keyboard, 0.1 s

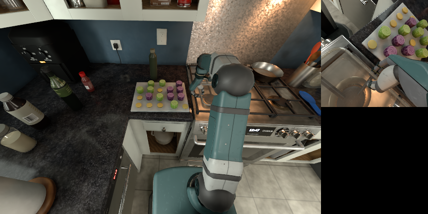R 270 561 584, 60 80 -2, -80 60 4, 12, tips 16 33 124, 24 60 125, 6 60 124. Base. Head 0 50. Camera 1539, 0 77 64, 100 0 0

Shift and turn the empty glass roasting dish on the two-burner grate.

> x1 thumb 0 1 0
